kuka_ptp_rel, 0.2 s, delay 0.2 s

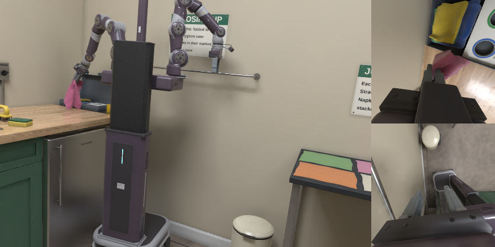R joints 61 -8 4 135 0 50 -152, 170 -388 1273, 0 0 -100, -100 -1 0, 54. L joints 64 21 39 94 -128 13 52, 238 645 1113, 8 58 -81, -13 -80 -58, 9. Torso joints 902. Base. Camera -1638 -755 1270, 95 27 -18, 29 -95 9

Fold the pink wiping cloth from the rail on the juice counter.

L: PTP_REL {A1 -1.52, A2 5.56, A3 -3.94, A4 -3.91, A5 3.65, A6 1.03, A7 -3.08}
L: GRIP(4.4)
